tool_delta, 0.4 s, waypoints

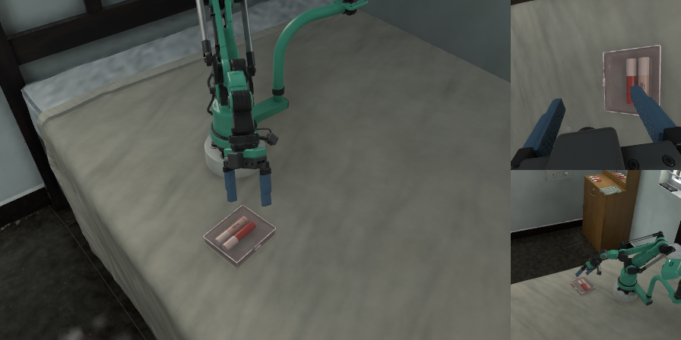R -22 667 621, 7 82 -57, -76 41 51, 76. Camera 800, -1 69 72, 100 1 0

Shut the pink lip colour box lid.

done
